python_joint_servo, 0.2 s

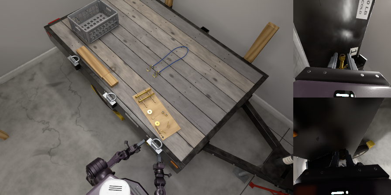R joints -13 0 -21 93 -25 -8 97, 475 83 637, 66 71 -25, -35 0 -94, 18. L joints -15 7 6 69 -21 63 79, 475 249 632, 87 -18 45, -46 0 89, 29. Torso joints 555. Base. Camera 116 -71 2246, 35 33 -88, 73 -68 4
right.servo_j([-0.221, 0.001, -0.359, 1.631, -0.433, -0.145, 1.691])
right.gripper.move(0.018)
left.servo_j([-0.256, 0.122, 0.096, 1.202, -0.373, 1.099, 1.387])
left.gripper.move(0.029)
torso.move(0.555)
base.move(0.000, 0.000, 0.000)

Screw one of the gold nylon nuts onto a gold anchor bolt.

right.servo_j([-0.209, 0.019, -0.387, 1.532, -0.400, 0.099, 1.526])
right.gripper.move(0.000)
left.servo_j([-0.427, 0.068, 0.169, 1.523, -0.353, 0.660, 1.499])
